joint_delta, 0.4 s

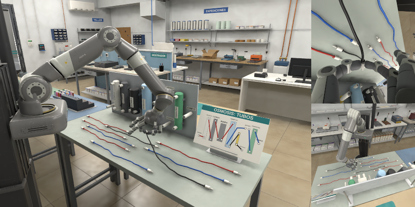R joints -11 55 -19 93 -116 -73 4, 576 75 110, -26 40 -88, -90 23 37, 6, tips 0 -17 157, 30 95 176, 0 13 160, -30 94 177. Torso joints 928. Base. Camera 232 -1011 670, 33 89 -31, 94 -35 -1

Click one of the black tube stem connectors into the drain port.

R555582554384596415738494t500520486i500499500m500466474r500500500 B500500500
